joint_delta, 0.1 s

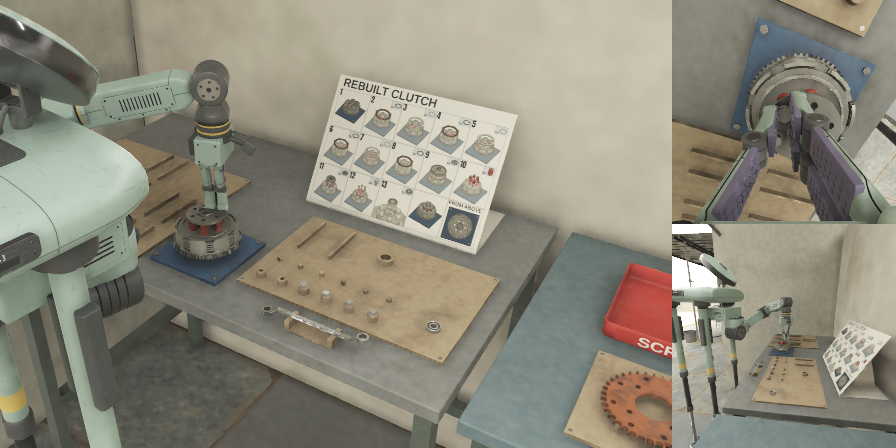R joints -79 108 64 121 61 102 15, 575 86 115, 0 0 -100, -90 -44 0, 10. Torso joints 585. Base. Camera -301 -855 856, 68 50 -53, 61 -79 3

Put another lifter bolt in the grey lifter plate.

R506488494500506511556498 B500500500
